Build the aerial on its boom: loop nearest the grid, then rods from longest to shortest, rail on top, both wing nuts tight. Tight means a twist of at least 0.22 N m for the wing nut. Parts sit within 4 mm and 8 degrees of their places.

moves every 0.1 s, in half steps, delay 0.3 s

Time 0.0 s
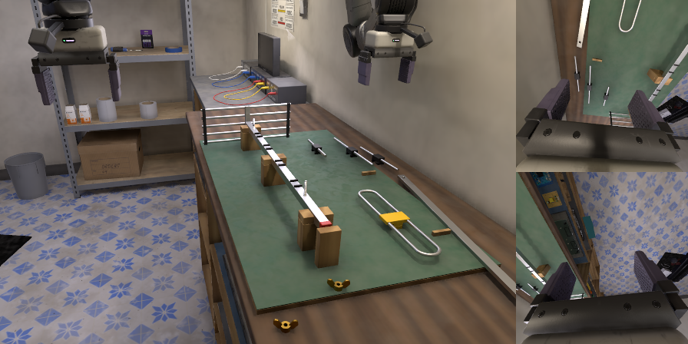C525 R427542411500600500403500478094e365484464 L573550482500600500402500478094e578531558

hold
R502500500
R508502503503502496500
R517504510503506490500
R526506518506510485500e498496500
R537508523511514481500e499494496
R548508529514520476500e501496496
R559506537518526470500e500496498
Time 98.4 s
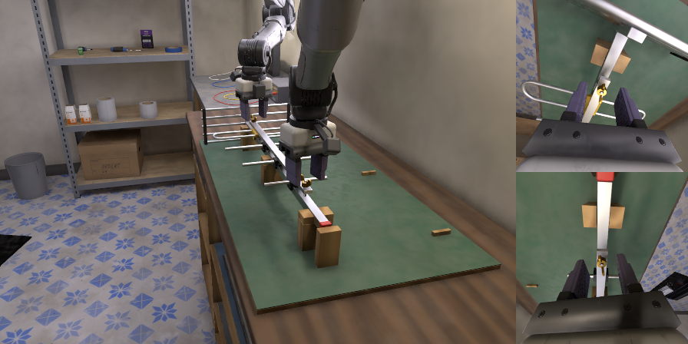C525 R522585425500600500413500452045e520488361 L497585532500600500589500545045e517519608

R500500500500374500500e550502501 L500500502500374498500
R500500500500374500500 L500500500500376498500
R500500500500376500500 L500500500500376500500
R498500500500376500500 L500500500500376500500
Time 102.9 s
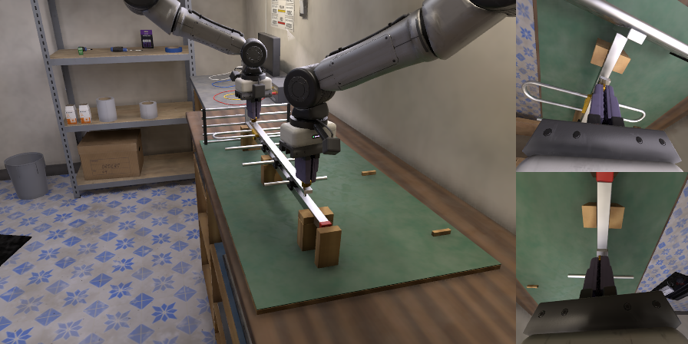C525 R522585425500600499409500459003e574494380 L496585532500600500593500538002e424501530

R498500500500626500500 L502500498500626500500
R498500500500626500500 L502500498500626500500
R498500500500626500500 L502500498500626500500
R498500500500626500500 L500500498500626500500e558530615
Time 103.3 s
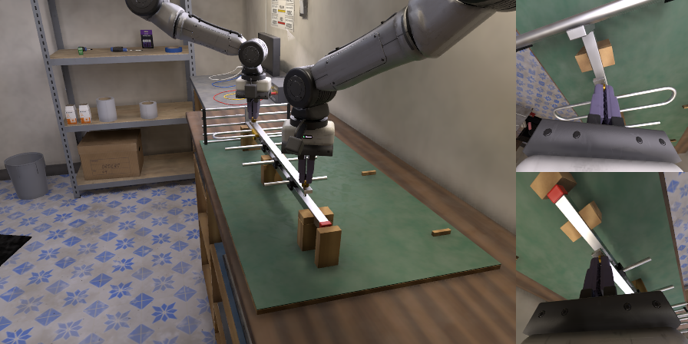C525 R522585425500600499407500538003e564492372 L496585532500600500591500458002e426508559

R498500500500628498500 L500500498498628500500
R498500500500628498500e470498486 L500500498498626500500
R498500500500626498500 L500500500500626500500
R498500500500624500500 L502500500500626500500
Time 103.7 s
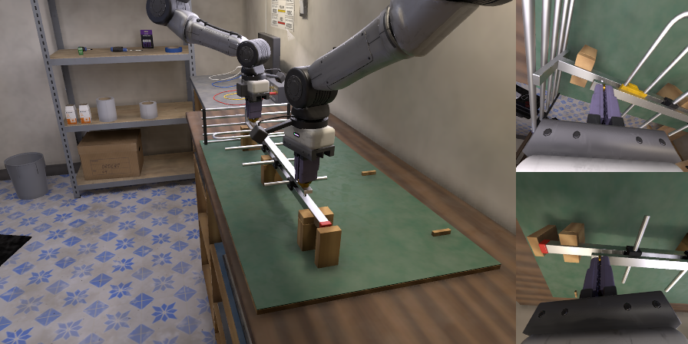C525 R522585425500600500472500596003e555491367 L496585532500600501524501403002e437514582

R498500502500626500500 L502500500500626500500
R498500502500626500500 L502500500500626500500
R498500502500626498500 L502500500500626500500
R498500502500626500500 L502500500500626500500
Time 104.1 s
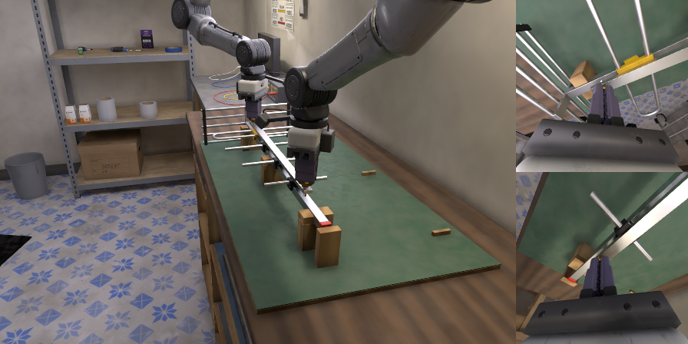C525 R522585425500600500557500582003e549490365 L496585532500600500439500421002e452518597

R498500502500626500500e475498492 L502500500500626498500
R498500502500626500500 L502500500500626498500
R498500502500626500500 L502500500500626500500
R498500502500626500500 L502500500500626500500
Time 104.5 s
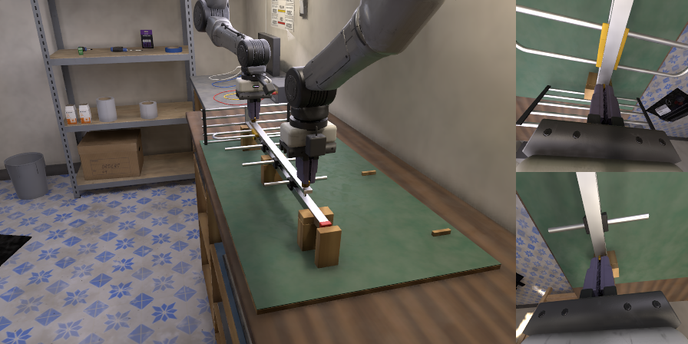C525 R522585425500600500600500506003e543490363 L496585532499600500400499498002e466520605

R498500502500624500500 L502500500500626500500e584502520
R500500502502626500500 L502500500500626498500
R500500502502626500500 L502500498500626500500
R500500500500626500500e466498495 L502500498500626500500
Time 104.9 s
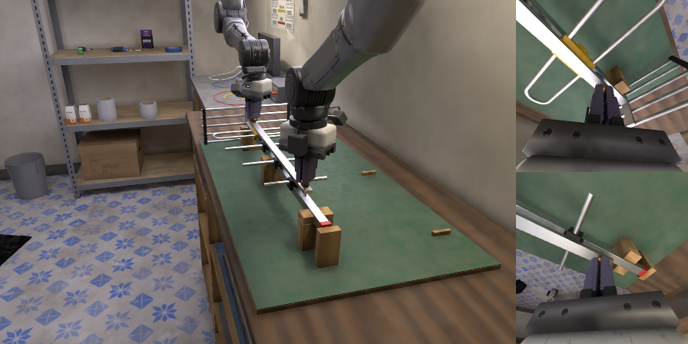C525 R522585425501600500567499426003e536489362 L496585532500600500436500577002e482521610

R500500500500624500500 L502500498498626500500
R500500500500626500500 L502500498498626500500
R500500500500626498500 L502500498500626500500
R498500500500622498500e451498501 L502500498500624500500
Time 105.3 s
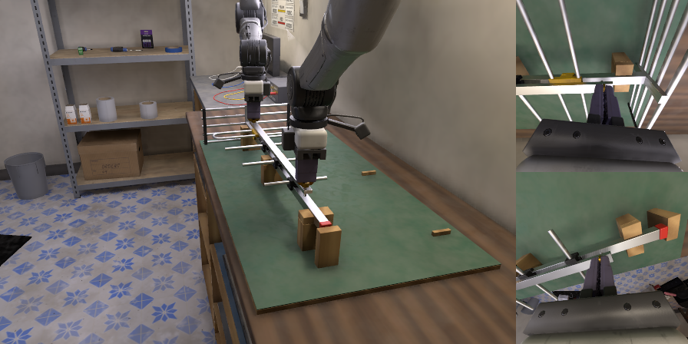C525 R522585425500600499483499401003e528489361 L496585532500600501520499598002e500521611

R498500500500584500500 L502500498500586500500
R498500500500536500500 L502500498500538500500
hold
hold
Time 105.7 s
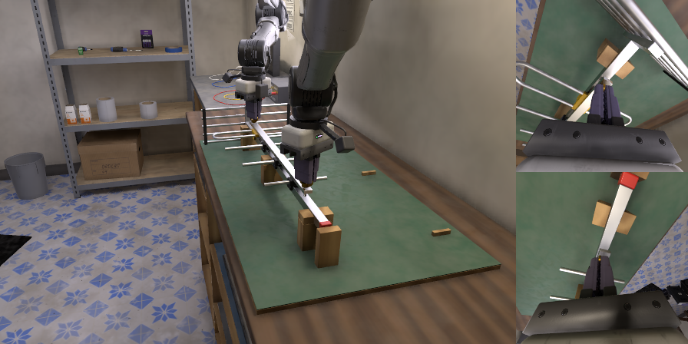C525 R522585425500600500414500449003e519489361 L496585532500600500588500548002e517519608

R498500500500500500540 L502500498500500500540
R498500500500500500540 L502500498500500500540
R498500500500500500540 L502500498500500500540
R498500500500498502540 L502500498500500500540
R498500500500498502540 L502500498500500500540
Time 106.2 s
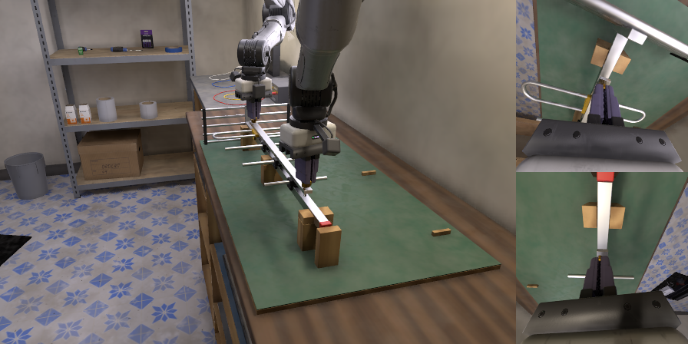C525 R522585425501600500410501456003e519488361 L496585532500600500591500541002e518519608

R502500500500498500533 L500500500500500500532
hold
hold
hold
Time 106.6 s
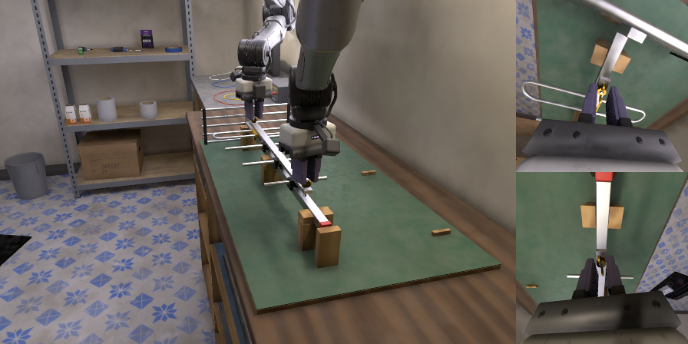C525 R522585425500600500410500456026e519488361 L497585532500600500591500541026e518519608

hold
R500500500500498500500 L500500498500496500500
R500500500500460500500 L500500498500460500500
R500500500500412500500 L500500500500412500500
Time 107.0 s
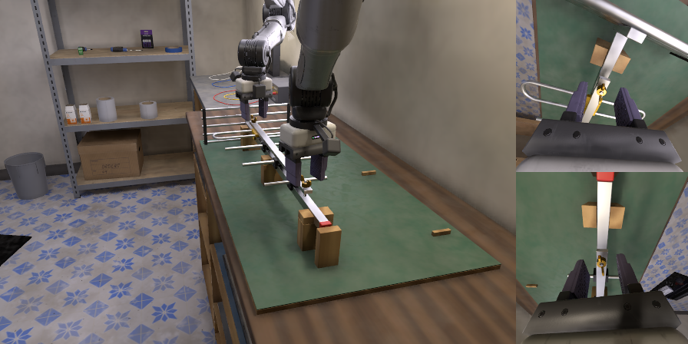C525 R522585425500600500411500455045e519488361 L496585532500600500591500541045e518519608

R500500500500384500500 L498500502500384500500
R500500500500376500500 L498500502500376500500
R500500498500376500500e548502503 L500500500500376500500
R500500498500376500500 L500500500500376498500
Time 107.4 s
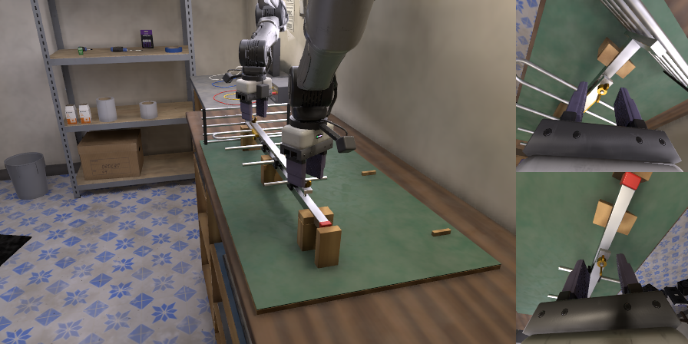C525 R522586425500600500444500417045e525489361 L496585532500600500559500581045e506520610

R500500500500376500500 L500500500500376498500
R500500500498376500500 L500500500500376498500
R500500502500376500500 L500500500500376500500
R500500500500374500500 L500500500500376500500
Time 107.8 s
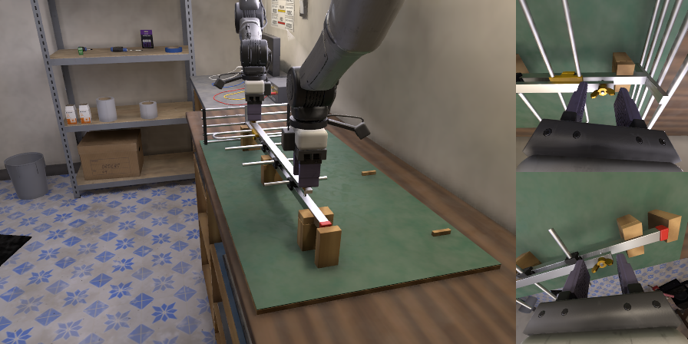C525 R522585425500600500530500405045e534489361 L496585532500600500474500596045e488521611

R500500500500376500500e537504507 L500500500500376500500
R500500500500376500500 L500500500500374498500
R502500500500376500500 L500500500500376498500
R498500500498374500500 L498500500500376500500
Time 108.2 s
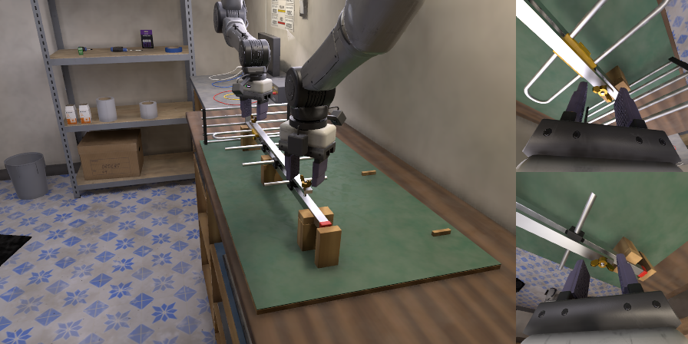C525 R522586425500600500593500464045e540490363 L496585532499600500408499540045e472520607

R500500500498376500500 L500500500500376500500e435490462
R500500500500376500500 L500500500500376500500
R500500500500376502500 L500500498500376498500
R500500500500374502500e536504513 L498500498500376500500
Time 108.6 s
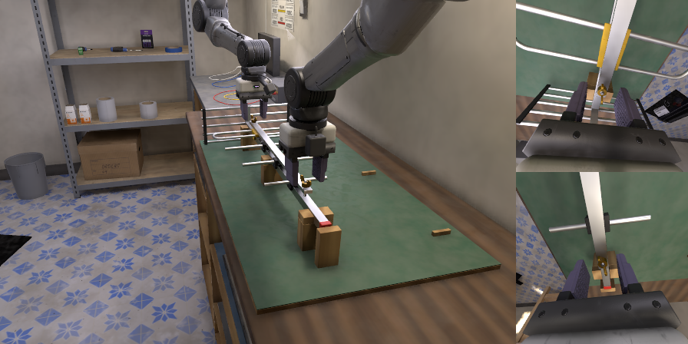C525 R522586425500600500586500550045e547490364 L496585532500600500412500453045e457519600

R500500500500374500500 L500500500500376500500
R502500500500376500500 L502500500500376498500
R498500500500376500500 L500500500500376498500
R500500500500376500500e540506520 L498500500500376500500e439476404
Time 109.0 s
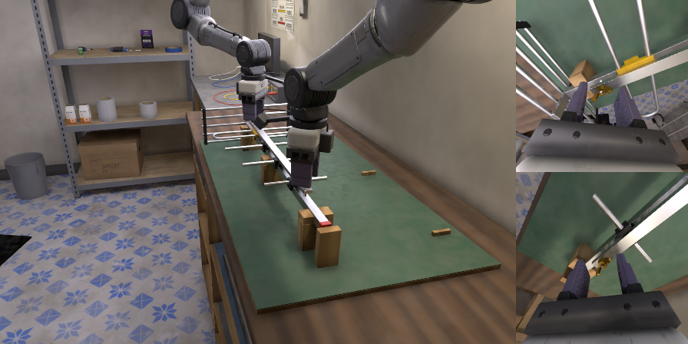C525 R522586425500600500514500599045e553491367 L497586532500600500481500402045e442516588

R502500500500376500500 L502500500500376500500
R502500502500376500500 L502498498500376500500
R498500500500376500500 L500498498500376500500e463468374
R500500500500376500500 L498500500502376500500
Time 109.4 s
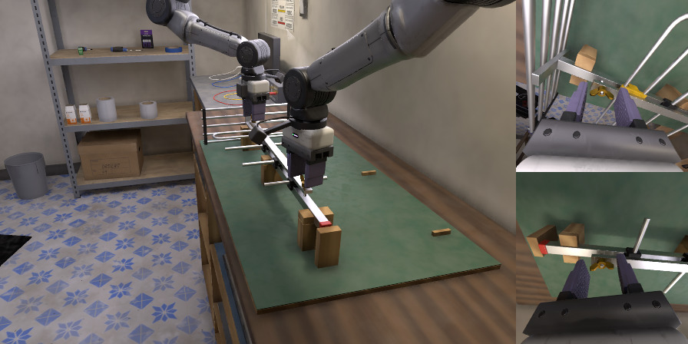C525 R522586425500600500432500573045e561492371 L497586532500600500566500425045e429511568

R502500500500376500500e553508540 L500500500502378500500
R500500500500378500500 L500500498500380500500
R500500500498416500500 L502500500500416498500e510474404
R500500500498464500500 L502500500502464498500
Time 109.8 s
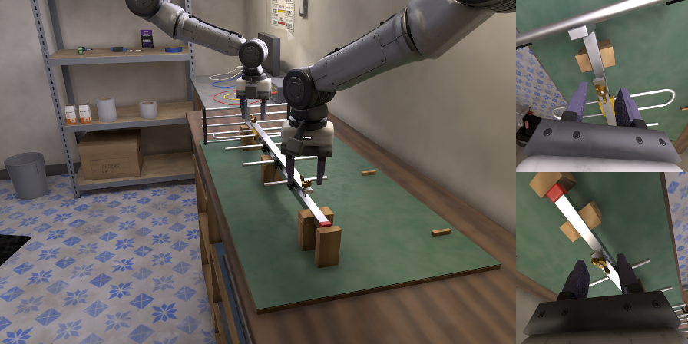C525 R522586425500600500400500492045e570494377 L496586532499600500600501504045e423504540

hold
hold
hold
L500500500
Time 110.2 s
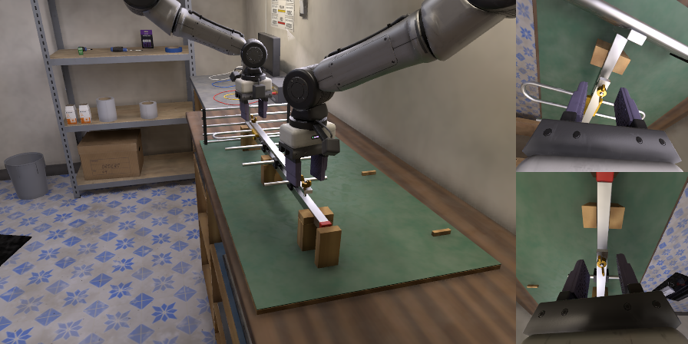C525 R522586425501600500411500455045e575495382 L496586532500600500591500541045e425500527

R500500500500500500460 L500500500500500500460
R500500500500500500460 L500500500500500500460
R500500500500500500460 L500500500500500500460
hold
R500500500500500500464 L500500500500500500460
hold
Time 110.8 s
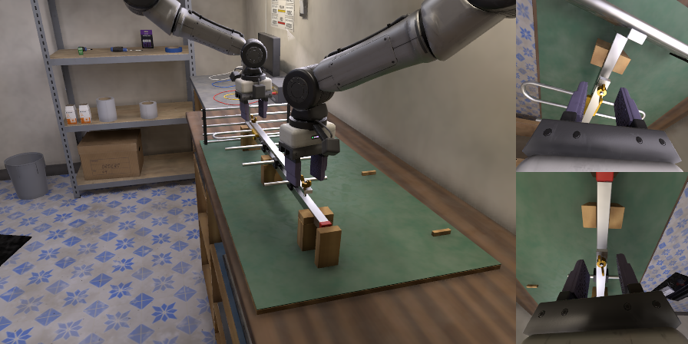C525 R522586425501600500410500456041e575495382 L496586532500600500591500541044e425500527

hold
hold
hold
hold
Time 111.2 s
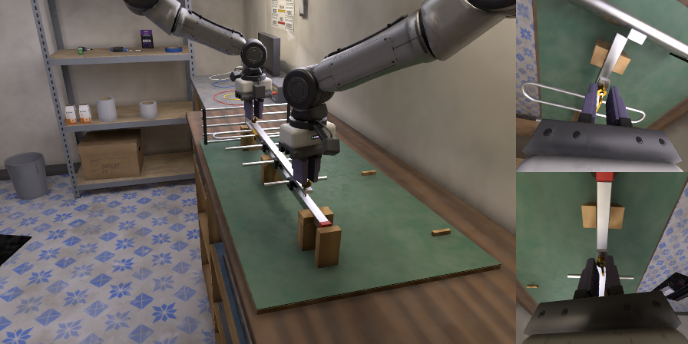C525 R522586425501600500410500456005e575495382 L496586532500600501591500541008e425500527

R498500500500518502500e480494481 L500500500500518500500
R498500500500560502500e441488449 L502500500500560500500
R498500500500596500500 L502500498500596500500
R498500500500612500500 L502500498500612500500e501536634
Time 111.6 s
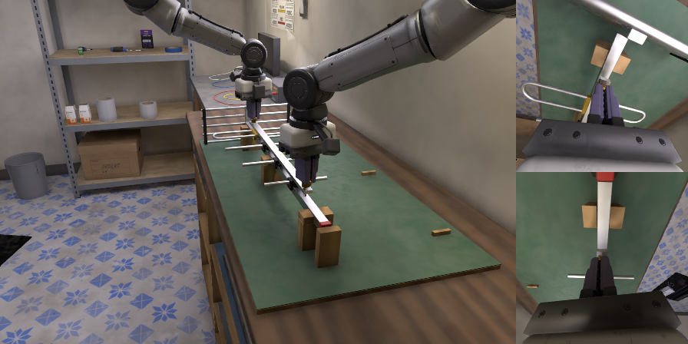C525 R522586425501600500410500456003e574495381 L496586532500600500592500540002e424501529

R498500500500616500500 L502500498500616500500
R498500500500616500500 L502500498500616500500
R498500500500600500500 L500500500500600500500
R498500500500558500500 L500500500500556500500
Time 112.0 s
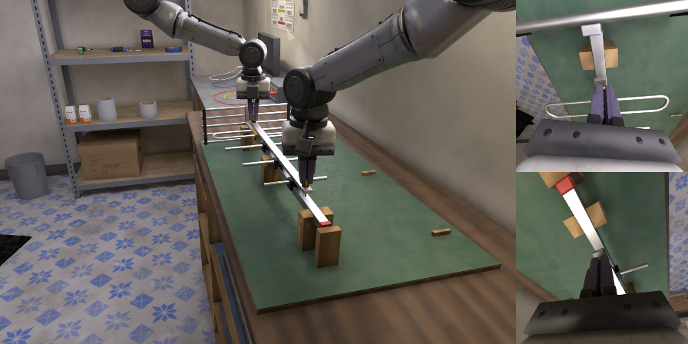C525 R522586425500600499402500521003e562492372 L496586532500600500597500475002e424507554

L500500500500520500500
hold
hold
R498500500502540500505 L500500500500538500505e520512543
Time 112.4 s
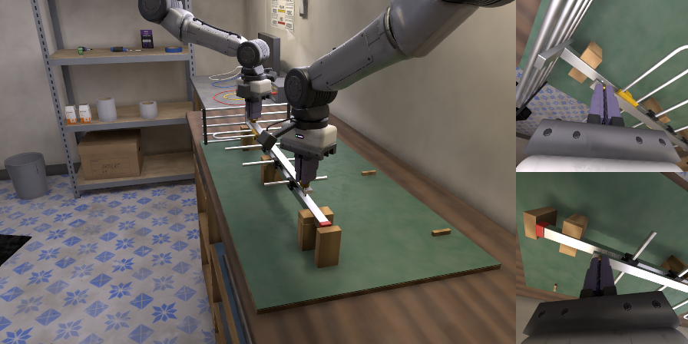C525 R523586425500600499429500570003e558492369 L496586532500600500569500427002e428510566

R498500500502578500500 L500500500500578500500
R498500500500598500500 L500500498500598500500
R498500500500598500500 L500500500500598500500
R498500500500600500500 L500500500500598502500
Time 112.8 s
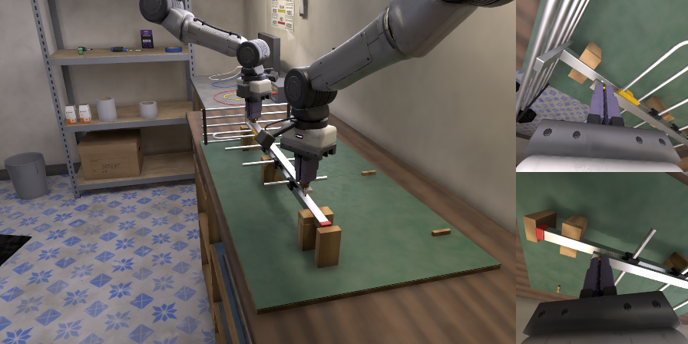C525 R523586425500600500442500582003e556491368 L496586532500600501555500416002e432512574

R498500500500602500505 L500500500500600502500
R498500500500604500505 L500500500500600500500
R498500500500604500505 L500500500500602500505
R498500500500602500505 L500500500500602500500
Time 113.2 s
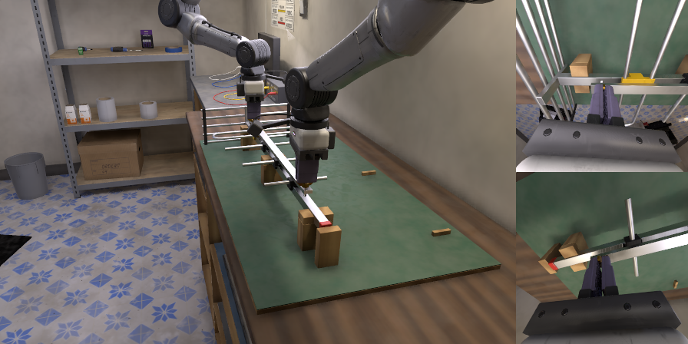C525 R523586425500600500506500600008e550491365 L496586532500600500490500401003e442516588

R500500500498596500505 L500500500500596500505e562510547
R500500498498566500505 L500500500500562500500
R500500498500530500505 L500500502500528500505
R500502498500510500505
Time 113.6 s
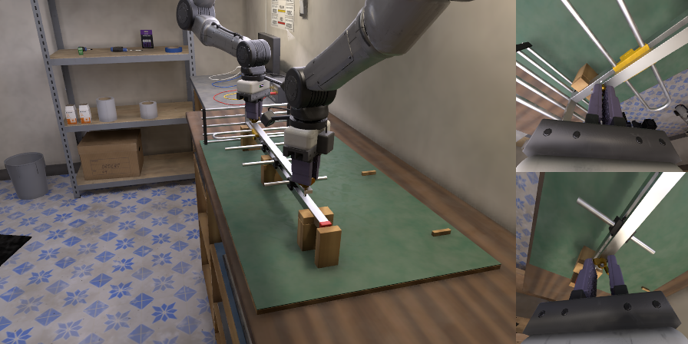C525 R522585425500600500568500573026e545490364 L496586532500600500428500430008e454518598

hold
R500502498500502500516 L500500502502502500537
R500502498500500500500
R500500500
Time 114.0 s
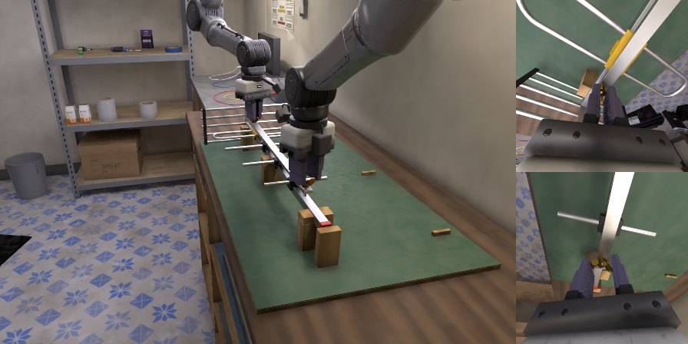C525 R522585425500600500582500558030e544490363 L496586532500600499417500445009e456519600

hold
hold
hold
R500496500 L500496500
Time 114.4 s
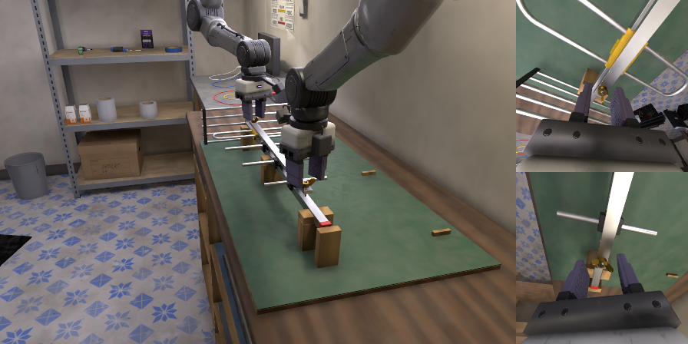C525 R522586425500600500582500558046e544490363 L496586532500600500416500446040e456519600

R500474498 L502474502
R505450493 L503450508
R521430477 L506430529
R538424457 L510424554
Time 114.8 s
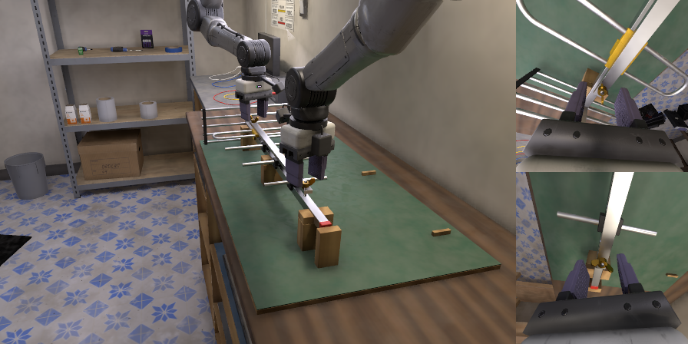C525 R522585425500600500582500558046e544489363 L496585532500600500416500446046e456518600

R553432443 L517432577
R555446437 L520446584
R548462444 L518462575
R536474459 L512474554
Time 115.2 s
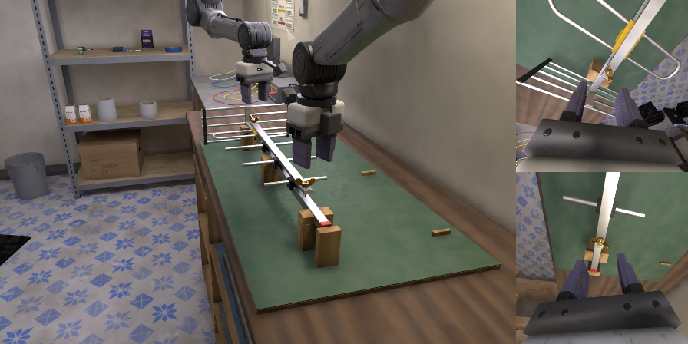C525 R527571419500600500582500558046e548471356 L498570539500600500416500446046e456511610

R519486478 L504488529
L503496510
R500500500
hold
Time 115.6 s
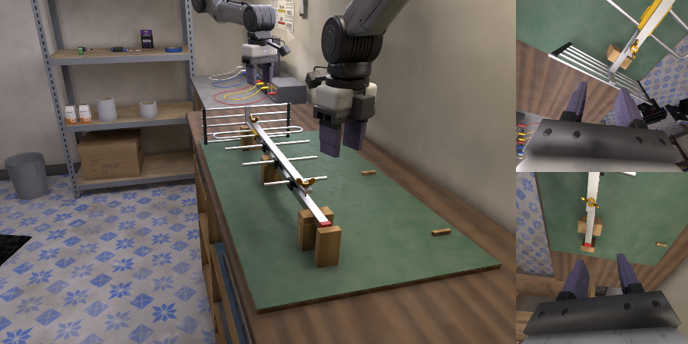C525 R536563408500600500582500558046e551457354 L501563553500600500416500446046e458502621

hold
hold
hold
hold
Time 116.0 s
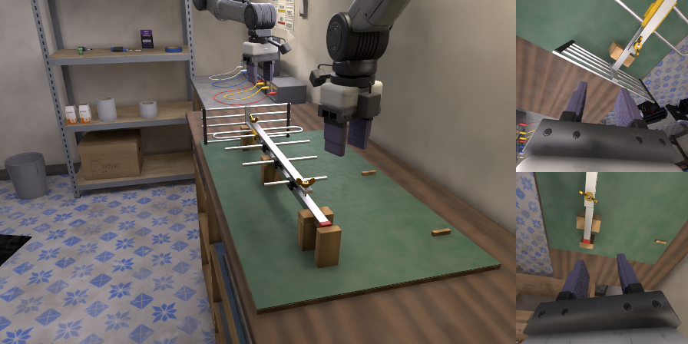C525 R537563408500600500582500558046e551457354 L501563553500600500416500446046e458502621

hold
hold
hold
hold
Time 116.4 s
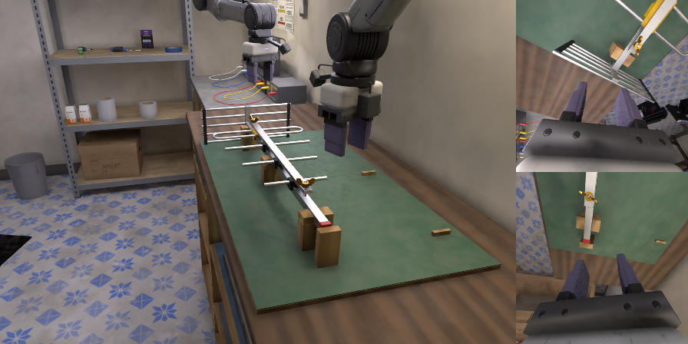C525 R537563408500600500582500558046e551457354 L501563553500600500416500446046e458502621

hold
hold
hold
hold
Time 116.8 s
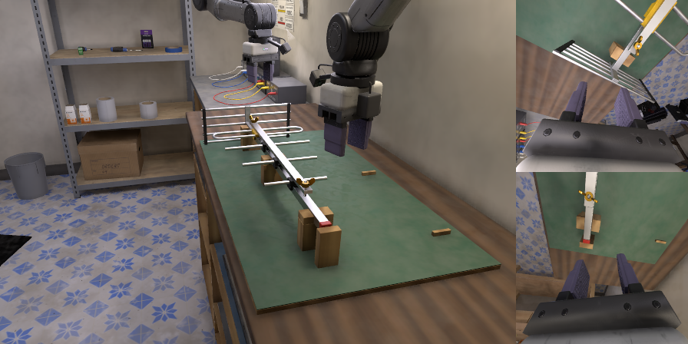C525 R537563408500600500582500558046e551457354 L501563553500600500416500446046e458502621

done
